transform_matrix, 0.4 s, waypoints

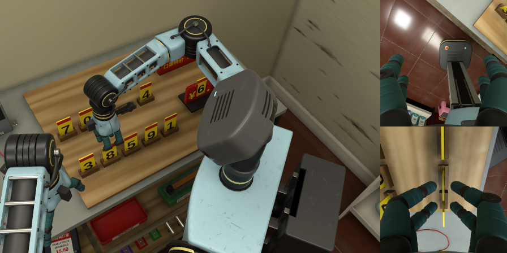R 440 -149 133, 0 0 -100, -82 57 0, 19, tips 19 -17 130, 19 18 131, -19 18 131, -19 -18 131. L 378 163 333, 0 0 -100, 0 -100 0, 112, tips 19 66 131, 19 -66 131, -19 -66 131, -19 66 131. Base. Camera 61 410 1115, 14 -58 -80, -93 -35 9
right matrix: -0.571 -0.821 0.003 0.440 -0.821 0.571 -0.004 -0.149 0.002 -0.005 -1.000 0.133; gripper: 0.019; thumb: 0.019 -0.017 0.130; index: 0.019 0.018 0.131; middle: -0.019 0.018 0.131; ring: -0.019 -0.018 0.131
left matrix: 1.000 0.001 -0.001 0.378 0.001 -1.000 -0.001 0.163 -0.001 0.001 -1.000 0.333; gripper: 0.112; thumb: 0.019 0.066 0.131; index: 0.019 -0.066 0.131; middle: -0.019 -0.066 0.131; ring: -0.019 0.066 0.131
base: 0.000 0.000 0.000

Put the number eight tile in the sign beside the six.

right matrix: -0.563 -0.826 -0.003 0.441 -0.826 0.563 0.003 -0.150 -0.001 0.004 -1.000 0.104; gripper: 0.020
left matrix: 1.000 0.001 -0.001 0.378 0.001 -1.000 0.000 0.163 -0.001 0.000 -1.000 0.333
